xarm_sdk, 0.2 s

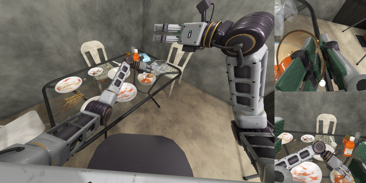R 531 -77 504, 69 70 -18, 67 -72 -21, 112. L 792 -80 161, 30 -84 -46, -57 -54 62, 10. Camera 107 3 617, 69 4 -72, 6 -100 0
right.set_servo_cartesian([530.8, -76.8, 504.3, -130.6, -74.1, -5.4])
right.set_gripper_position(849)
left.set_servo_cartesian([791.7, -80.4, 160.6, 126.9, -39.7, -6.0])
left.set_gripper_position(75)

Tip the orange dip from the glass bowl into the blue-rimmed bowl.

right.set_servo_cartesian([530.8, -76.8, 504.3, -130.7, -74.2, -5.2])
left.set_servo_cartesian([795.6, -72.2, 165.7, 118.4, -38.2, 1.9])
left.set_gripper_position(0)
